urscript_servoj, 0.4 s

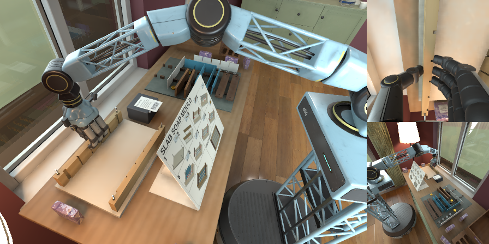R joints 16 76 44 52 -43 71 -146, 933 28 84, -10 3 -99, -96 25 10, 16, tips 0 -21 175, 30 18 177, 0 18 177, -30 18 178. Torso joints 603. Base. Camera 549 500 726, 4 -70 -72, -99 -12 6
servoj([0.2756, 1.3211, 0.7649, 0.9057, -0.7525, 1.2402, -2.5563])
rq_move(228)
set_thumb([0.000, -0.021, 0.175])
set_index([0.030, 0.018, 0.177])
set_middle([0.000, 0.018, 0.177])
set_ring([-0.030, 0.018, 0.178])
set_torso([0.603])
set_base([0.000, 0.000, 0.0000])

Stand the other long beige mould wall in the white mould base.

servoj([0.2751, 1.3222, 0.7641, 0.9052, -0.7526, 1.2376, -2.5562])
rq_move(225)
set_thumb([0.000, -0.021, 0.174])
set_index([0.030, 0.020, 0.178])
set_middle([0.000, 0.019, 0.177])
set_ring([-0.030, 0.019, 0.178])
set_base([0.000, 0.000, -0.0004])
